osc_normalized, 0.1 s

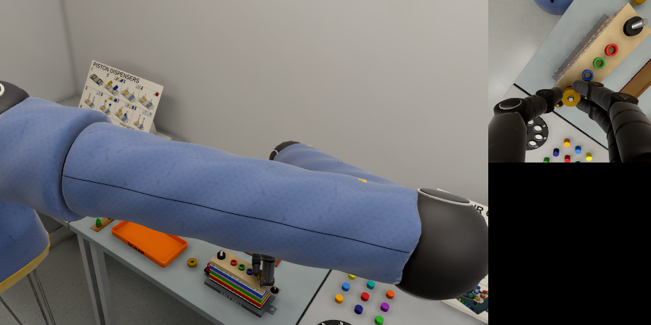R 519 -462 123, 1 2 -100, 80 60 2, 15, tips 0 -21 176, 15 13 176, -15 21 177. Base. Camera -131 -750 948, 72 41 -56, 54 -84 7

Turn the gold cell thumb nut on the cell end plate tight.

[0.000, 0.000, 0.000, 0.000, 0.000, 0.000, 0.99, 0.000, -0.123, 0.066, 0.000, 0.081, 0.038, 0.000, 0.099, 0.042, 0.000, 0.000, 0.000]
